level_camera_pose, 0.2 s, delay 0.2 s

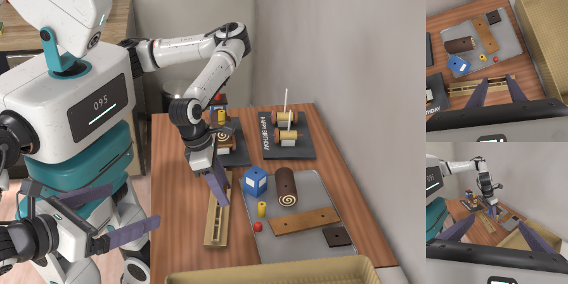R -170 609 610, 63 34 69, 75 -4 -66, 128. L 16 798 841, 34 94 -3, -8 0 -100, 51. Base. Camera 929, -1 60 80, 100 2 0
R458652402563534569575496434128 L504700460534594497492500400051 B500500500

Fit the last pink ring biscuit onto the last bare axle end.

R458652402563535569575496434128 L519694479534594498493500400049
